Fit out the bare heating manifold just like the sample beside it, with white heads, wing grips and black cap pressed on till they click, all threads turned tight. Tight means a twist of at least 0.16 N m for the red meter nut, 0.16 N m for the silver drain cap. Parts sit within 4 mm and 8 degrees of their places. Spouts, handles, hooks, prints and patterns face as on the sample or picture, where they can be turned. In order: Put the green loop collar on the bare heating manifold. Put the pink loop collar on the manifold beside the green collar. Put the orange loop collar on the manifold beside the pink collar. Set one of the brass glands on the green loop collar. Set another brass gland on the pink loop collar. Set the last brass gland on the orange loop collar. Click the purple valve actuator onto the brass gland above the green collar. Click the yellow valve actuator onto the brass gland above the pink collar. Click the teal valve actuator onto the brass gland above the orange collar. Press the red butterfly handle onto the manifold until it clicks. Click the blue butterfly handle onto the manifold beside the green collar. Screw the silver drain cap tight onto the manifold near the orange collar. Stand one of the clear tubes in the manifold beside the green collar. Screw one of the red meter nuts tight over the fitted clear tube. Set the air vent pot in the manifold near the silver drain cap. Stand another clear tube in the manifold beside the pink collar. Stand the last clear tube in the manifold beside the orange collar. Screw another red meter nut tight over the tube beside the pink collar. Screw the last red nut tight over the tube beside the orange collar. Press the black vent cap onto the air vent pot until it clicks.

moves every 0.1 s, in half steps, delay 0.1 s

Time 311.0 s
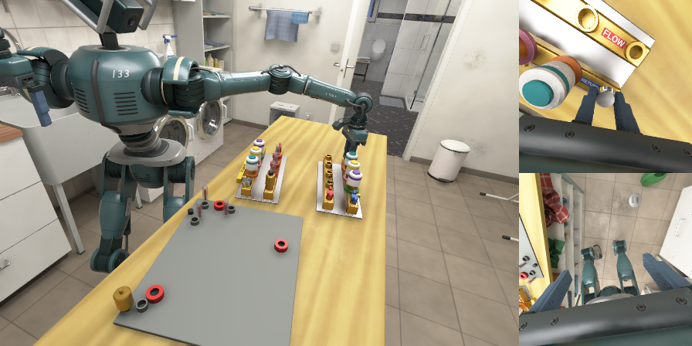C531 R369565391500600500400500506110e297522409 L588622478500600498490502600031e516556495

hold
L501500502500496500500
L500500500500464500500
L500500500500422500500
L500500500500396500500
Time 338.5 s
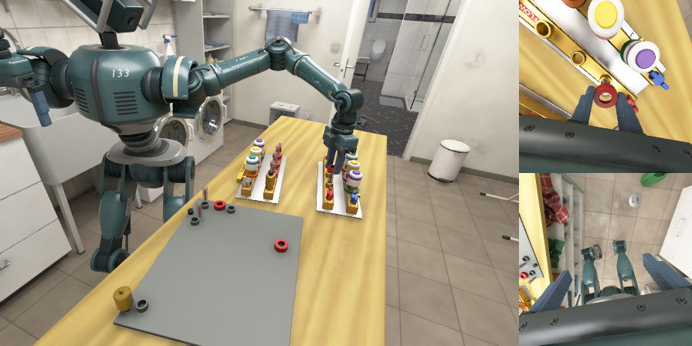C531 R369565391500600500400500506110e297522409 L559608434500600499530499405033e513534490

L500512500
L500512500
L500512500
L500510500
L500510500
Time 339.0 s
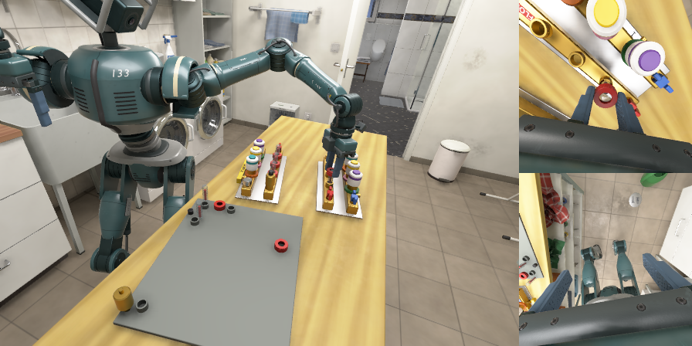C531 R369565391500600500400500506110e297522409 L560611434500600499530499405033e514535489

L500510500
L499512498
L500512500e502508501
L500512500e502510501
L500510500
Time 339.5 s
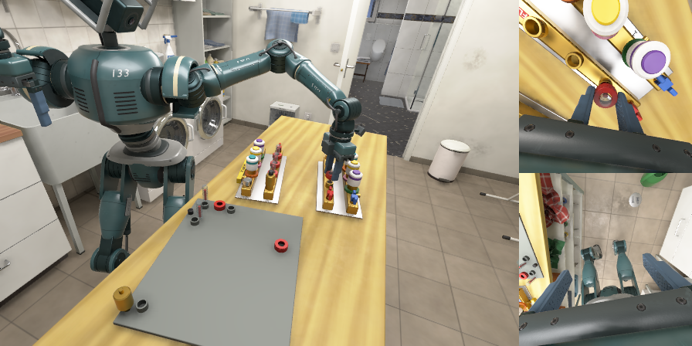C531 R369565391500600500400500506110e297522409 L560614434500600498530499405033e514536489

L500510500
L500510500
L500512500
L500512500
L500512500
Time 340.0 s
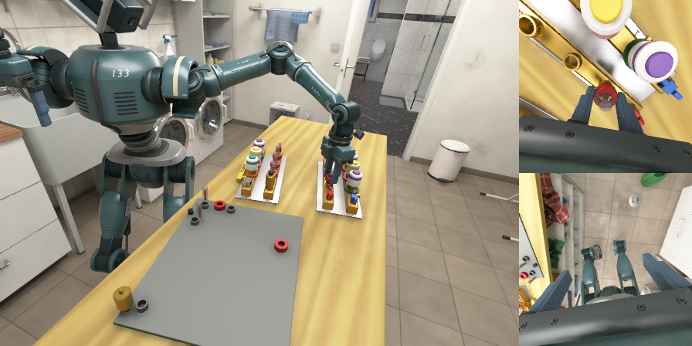C531 R369565391500600500400500506110e297522409 L560617434500600498530499405033e515537489

L500510500
L500510500
L500510500
L500510500
hold
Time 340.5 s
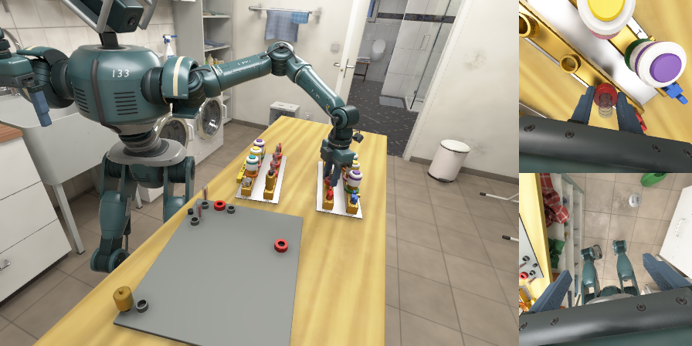C531 R369565391500600500400500506110e297522409 L560620433500600498530499405033e515538488

hold
L500502500
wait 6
L500502500502506499500
L500502500502544499500
L500502500500586500500
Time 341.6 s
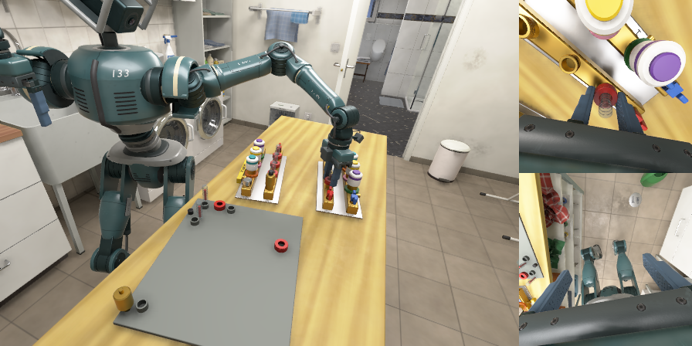C531 R369565391500600500400500506110e297522409 L560620433500600499526499403033e515538488

L500502500500608500500
L500502500500612500500e501518510
L499502498500610500500
L499502498500610500500
L499502498500612500500
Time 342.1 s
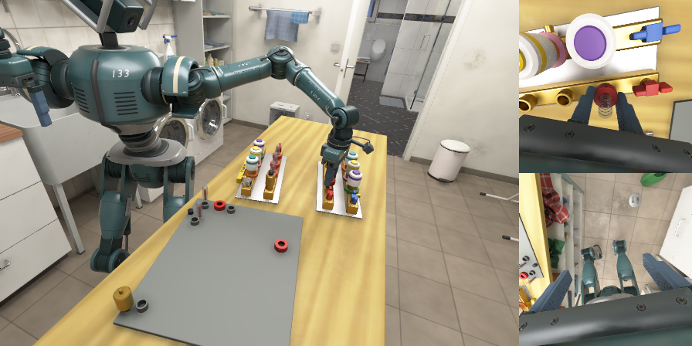C531 R369565392500600500400500506110e297522409 L560620434500600499436499423033e516541490

L499502498500612500500e502516506
L499502498500610500500
L499502498500610500500
L499502496500612500500e501512504
L497502497500612500500
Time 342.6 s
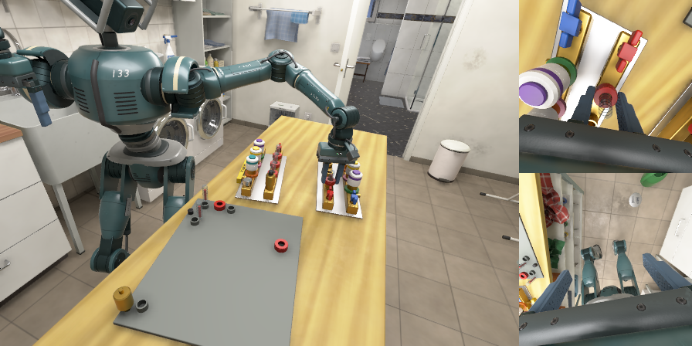C531 R369565391500600500400500506110e297522409 L560620434500600499401500513033e516544491

L497502497500612500500
L497502497500612500500e501514504
L497502497500612500500
L497502497500612500500
L497502497500610500500
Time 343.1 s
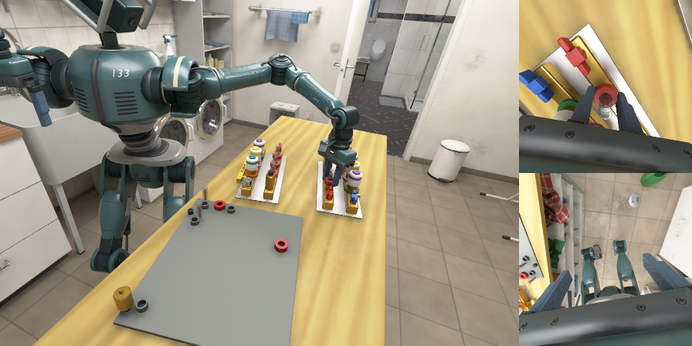C531 R369565392500600500400500506110e297522409 L560620434500600499457501591033e516547492

L497502497500610500500e499510504
L497502497501612502500
L498502499501604502500
L496502499501566502500
L496500499500526500500
